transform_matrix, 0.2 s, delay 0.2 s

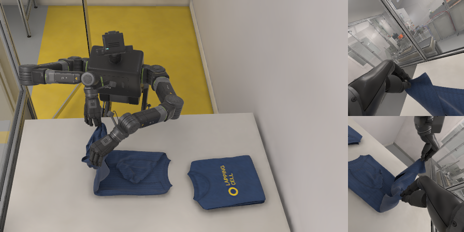R 458 -14 1052, 6 2 -100, 97 25 6, 0, tips 15 46 125, 23 51 126, 7 45 124, -13 47 122, -28 49 109. L 692 26 1097, 26 -28 -92, -64 66 -38, 0, tips 14 -39 126, 21 -54 127, 1 -53 127, -13 -47 122, -28 -49 109. Base. Camera 1569 335 2465, -65 1 -76, -8 99 8
right matrix: -0.249 0.966 0.062 0.458 0.968 0.249 0.018 -0.014 0.002 0.065 -0.998 1.052; gripper: 0.000; thumb: 0.015 0.046 0.125; index: 0.023 0.051 0.126; middle: 0.007 0.045 0.124; ring: -0.013 0.047 0.122; little: -0.028 0.049 0.109
left matrix: -0.719 -0.644 0.261 0.692 -0.695 0.664 -0.277 0.026 0.005 -0.381 -0.925 1.097; gripper: 0.000; thumb: 0.014 -0.039 0.126; index: 0.021 -0.054 0.127; middle: 0.001 -0.053 0.127; ring: -0.013 -0.047 0.122; little: -0.028 -0.049 0.109
base: 0.000 0.000 0.000

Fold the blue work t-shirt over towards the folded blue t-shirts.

right matrix: -0.186 0.980 0.065 0.454 0.982 0.186 0.007 -0.038 -0.005 0.065 -0.998 1.050; thumb: 0.020 0.081 0.106; index: 0.018 0.028 0.116; middle: 0.005 0.039 0.120; ring: -0.013 0.048 0.122; little: -0.028 0.050 0.109
left matrix: -0.761 -0.603 0.240 0.691 -0.649 0.704 -0.290 -0.014 0.006 -0.376 -0.927 1.097; thumb: 0.019 -0.077 0.106; index: 0.019 -0.031 0.116; middle: 0.005 -0.041 0.120; little: -0.028 -0.050 0.109
base: 0.002 -0.005 0.059
